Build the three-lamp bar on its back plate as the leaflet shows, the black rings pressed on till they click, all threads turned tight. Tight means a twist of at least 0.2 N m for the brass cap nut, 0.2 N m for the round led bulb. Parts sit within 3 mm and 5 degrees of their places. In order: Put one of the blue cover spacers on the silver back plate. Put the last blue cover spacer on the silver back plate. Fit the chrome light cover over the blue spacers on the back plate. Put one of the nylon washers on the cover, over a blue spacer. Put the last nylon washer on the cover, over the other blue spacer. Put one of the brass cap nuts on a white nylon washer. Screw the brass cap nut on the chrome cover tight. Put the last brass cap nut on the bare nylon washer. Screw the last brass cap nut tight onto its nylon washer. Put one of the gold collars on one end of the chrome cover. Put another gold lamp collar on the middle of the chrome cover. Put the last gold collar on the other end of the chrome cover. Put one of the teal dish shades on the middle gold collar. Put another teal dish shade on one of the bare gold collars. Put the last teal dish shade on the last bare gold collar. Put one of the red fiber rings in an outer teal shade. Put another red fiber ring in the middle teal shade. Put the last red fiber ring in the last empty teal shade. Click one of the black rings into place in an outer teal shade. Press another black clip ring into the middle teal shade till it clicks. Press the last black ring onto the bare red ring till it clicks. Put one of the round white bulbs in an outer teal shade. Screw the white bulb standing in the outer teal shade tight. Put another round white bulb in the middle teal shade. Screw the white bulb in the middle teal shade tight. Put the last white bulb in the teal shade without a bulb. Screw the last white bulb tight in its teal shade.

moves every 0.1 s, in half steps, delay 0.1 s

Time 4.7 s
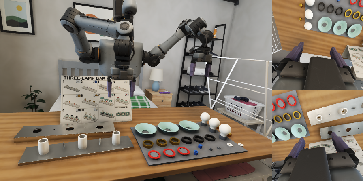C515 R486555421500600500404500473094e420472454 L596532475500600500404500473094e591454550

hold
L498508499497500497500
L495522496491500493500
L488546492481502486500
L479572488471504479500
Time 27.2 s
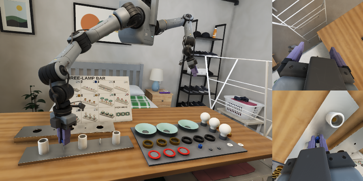C515 R431601392500600500409500541016e427498457 L635543580549587492456516412091e614426635

R500488502
R500486500
R500488500
R500492500
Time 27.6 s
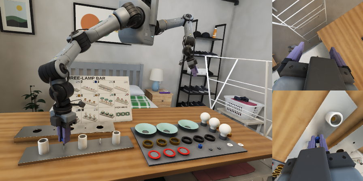C515 R431600393500600500409500541016e426497458 L635543580549587492456516412091e614426635

hold
hold
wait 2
R500492500498500500500
R498486500492500503500
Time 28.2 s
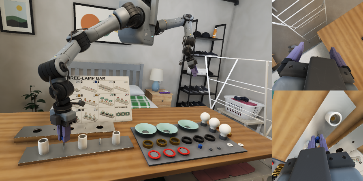C515 R431598393500600500409500541016e425496458 L635543580549587492456516412091e614426635

R496494500481500510500
R498504500472500513500
R500514500479500508500
R500520500490500503500
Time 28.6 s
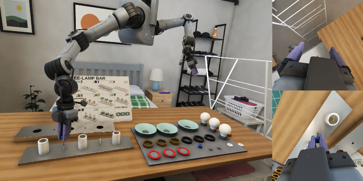C515 R431597392494599487409499541016e421497467 L635544580549587492456516412091e614426635

R500514498496500502500
hold
hold
hold
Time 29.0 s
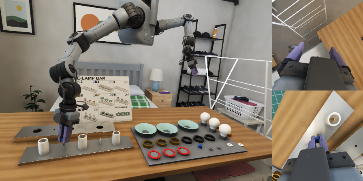C515 R431600392492598482409500541016e421498470 L635543580549587492456516412091e614426635

hold
R498502500
R498508500
R500510500
R502510500
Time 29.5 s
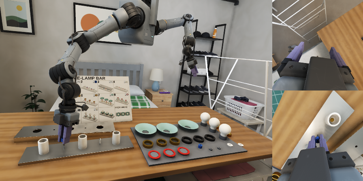C515 R431601392492598483409500542016e421499470 L635544580549587492456516412091e614426635

R500512498
R500512500
R500510500
R500510500
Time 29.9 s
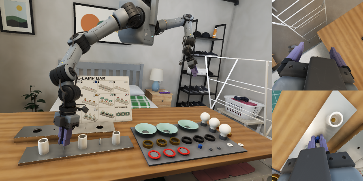C515 R431603392492598482409500541016e422500469 L635544580549587492456516412091e614426635

R500512500
R500512500
R500512502
R502512502
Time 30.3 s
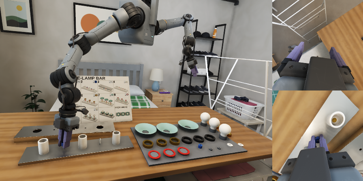C515 R431606392492598482409500541016e423501469 L635544580549587492456516412091e614426635

R502512502
R500512502
R500510502
hold
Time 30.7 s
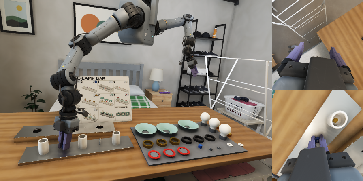C515 R430608392492598482409500541016e424502468 L635544580549587492456516412091e614426635

hold
hold
R502500502500500500512
hold
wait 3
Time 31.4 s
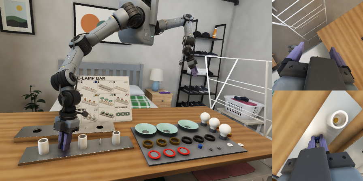C515 R431608392492598482409500542016e424502468 L635544580549587492456516412091e614426635

R500500500
R500492498
R500480498
R502460500
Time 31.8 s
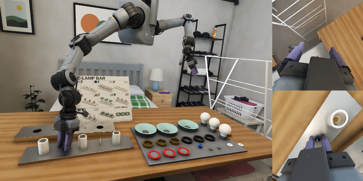C515 R431608392492598482409500541028e424502469 L635544580549587492456516412091e614426635

R504440500500498500500
R526436503500492500500
R561450508502484498500
R591468512504476498500e499492486
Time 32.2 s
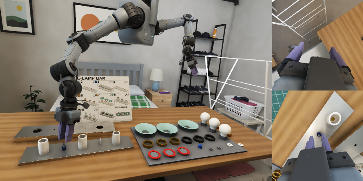C515 R433596392492598482408500539028e420498471 L635544580549587492456516412091e614426635

R603482511504472498500
R609490513504470498500
R619498516506468499500
R627500517506466501500
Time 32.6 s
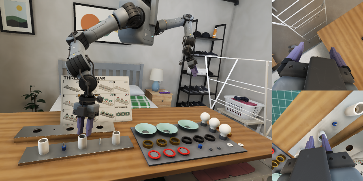C515 R455591395497599483402500520028e421498467 L635544580549587492456516412091e614426635

R627500515504466500500
R627502517504466498500
R627502517506464499500
R627504515506464501500
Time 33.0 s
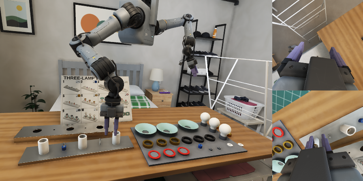C515 R483592399501599486400500494028e430502457 L635544580549587492456516412091e614426635

R627506515506466501500
R627508517506466501500
R625508517504466500500
R625508517504466500500
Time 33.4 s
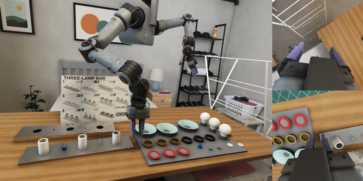C515 R507593402503600491404500471028e447507445 L635544580549587492456516412091e614426635

R627508517506466503500e605510459
R627508517504466502500e610506463
R623506513504466502500
R623510519504464502500
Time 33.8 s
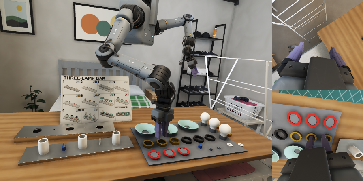C515 R535595406503600495415500447028e470510437 L635543580549587492456516412091e614426635

R629506518504464502500
R627508517504466502500
R625508517502468502500
R609510515502470502500
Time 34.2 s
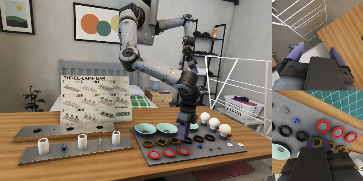C515 R563597409502600499433500426028e498512437 L635544580549587492456516412091e614426635

R587514511502476502500
R556520506500484502500
R524526503
R504522500
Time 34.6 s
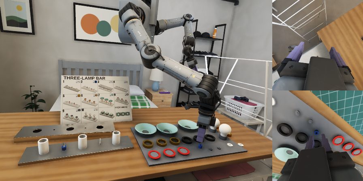C515 R586600412500600500450500413028e520507441 L635543580549587492456516412091e614426635

R498510500
hold
hold
hold
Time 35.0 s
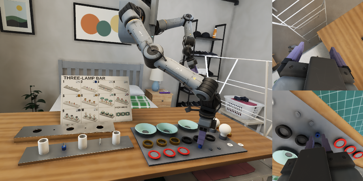C515 R586603413500600500451500413028e522507442 L635544580549587492456516412091e614426635

hold
R500508500
R502516500
R502522500
R502524500
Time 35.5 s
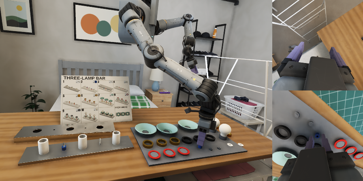C515 R586605413500600500451500413028e523507442 L635544580549587492456516412091e614426635

R500522500
R500516500
hold
R500502500
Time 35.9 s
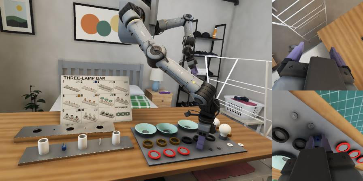C515 R586609413500600500451500413028e526507444 L635543580549587492456516412091e614426635

hold
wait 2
R500500500500500500485
hold
hold
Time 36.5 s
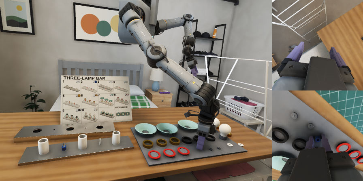C515 R586610413500600500451500413028e526507444 L635544580549587492456516412091e614426635

hold
hold
hold
R500492500500500500494
R500480500
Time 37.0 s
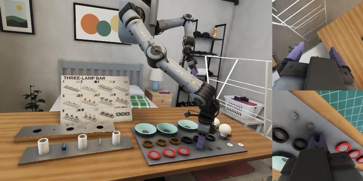C515 R586610413500600500451500413017e526507444 L635544580549587492456516412091e614426635

R494470497500502500500
R485464494502506500500
R461468484500516500500
R432478473500528498500
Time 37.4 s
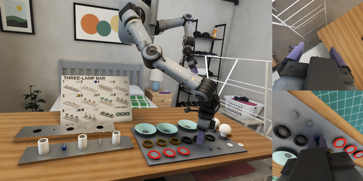C515 R585604412500600500449500414017e521507441 L635543580549587492456516412091e614426635

R407486466500538498500
R393488465500544498500
R389488466500548498500
R387488470500548500500
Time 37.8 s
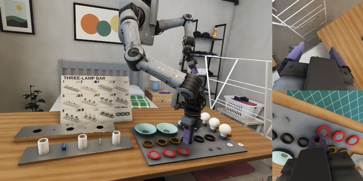C515 R563599404501600499425500434017e500511437 L635543580549587492456516412091e614426635

R386488474500548500500
R386490478500548500500
R383490484500548500500
R383488486500550500500e398472499
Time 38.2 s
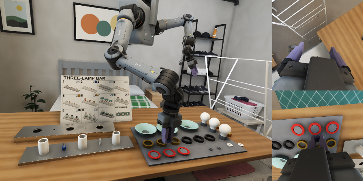C515 R538596399501600498406501466017e478511436 L635544580549587492456516412091e614426635

R382488490500550500500e396450491
R384488494500548500500e400446498
R385490502502548498500
R385490508502548498500
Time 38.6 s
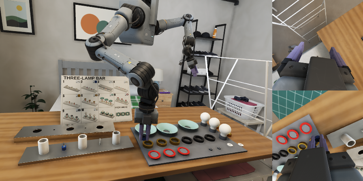C515 R512594397501600498400501503017e455502436 L635544580549587492456516412091e614426635

R382492512502548500500
R382496514502548502500
R387500518502546500500
R391504521502544500500
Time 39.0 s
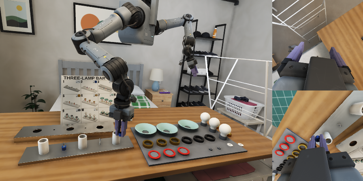C515 R487592400501600499408501539017e437497445 L635544580549587492456516412091e614426635

R403510520502540500500e457508564
R426518518502530500500e474514552
R454526513500518502500
R481528504500508502500
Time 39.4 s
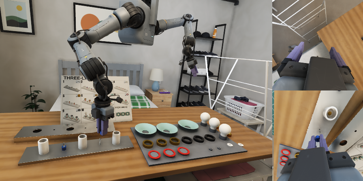C515 R468595404501600500422500562017e427498458 L635544580549587492456516412091e614426635

R496522502
hold
R500502500
hold
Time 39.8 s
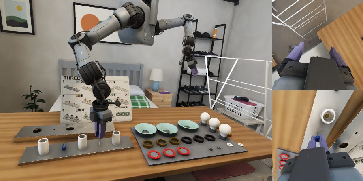C515 R466598404500600500423500564017e427499459 L635543580549587492456516412091e614426635

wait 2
R502502500
R502508500
R500510502
R500510502
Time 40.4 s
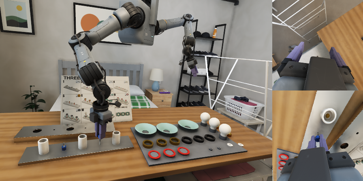C515 R467600404500600500423500564017e427500459 L635544580549587492456516412091e614426635

R500512500
R500512498
R500512500
R500510500
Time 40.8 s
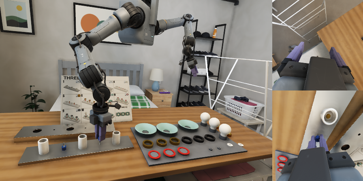C515 R466602404500600500423500564016e428501459 L635544580549587492456516412091e614426635

R500510500
R500512500
R500512500
R500510500
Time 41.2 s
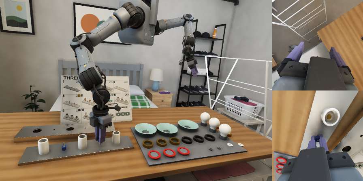C515 R466605404500600500423500564016e429502459 L635544580549587492456516412091e614426635

R500510500
R500512502
R500512500
R500510500
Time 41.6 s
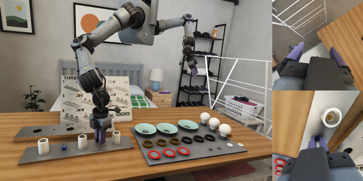C515 R466607404500600500423500564016e430503459 L635544580549587492456516412091e614426635

R500510500
hold
R500502500
hold
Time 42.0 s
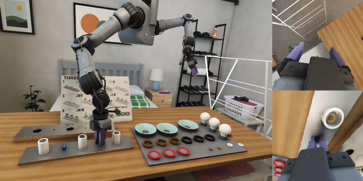C515 R466609404500600500423500564016e431504459 L635544580549587492456516412091e614426635

hold
R500500500500500500528
hold
hold
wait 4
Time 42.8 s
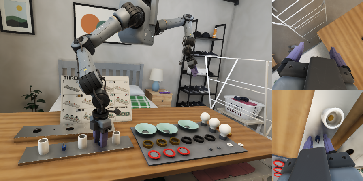C515 R466609404500600500423500564044e431504459 L635544580549587492456516412091e614426635

hold
R500496500
R500488500
R500474500
R500454500
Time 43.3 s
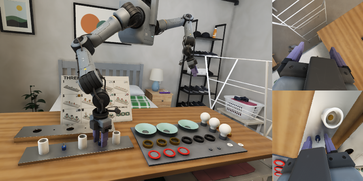C515 R467608404500600500423500564044e430503459 L635543580549587492456516412091e614426635

R500442498
R500438500
R500446500
R500464500
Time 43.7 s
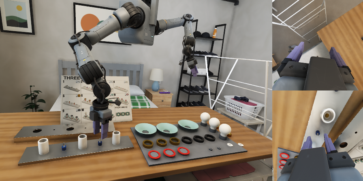C515 R466596404500600500423500564044e426499460 L635544580549587492456516412091e614426635

R500480500
hold
hold
hold
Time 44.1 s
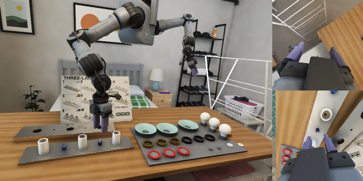C515 R466590404500600500423500564044e425497460 L635544580549587492456516412091e614426635

B499499497
B497498486
B494495470
B491492455
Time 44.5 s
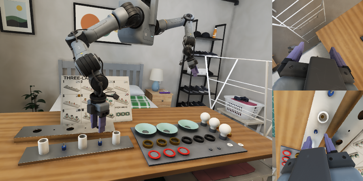C515 R461591405500600500425500566044e423497461 L635543576548587491454516413091e614426633

B489490443
B488488435
B488487432
B488487434
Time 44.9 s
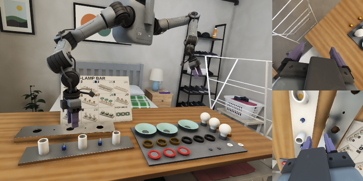C515 R428591413500600501438500578044e402497473 L629543550546587482439516423091e619426612

B490488441
B492490452
B494493465
B497496481
